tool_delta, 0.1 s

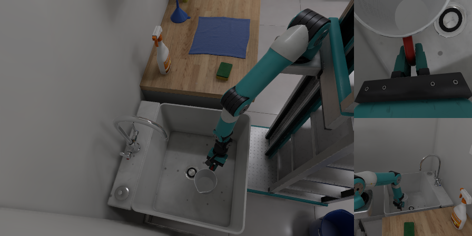R 68 1190 313, -29 83 -48, -85 0 53, 13. Camera 1300, -10 88 47, 99 11 0

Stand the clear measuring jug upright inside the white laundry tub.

R498500502500499500540
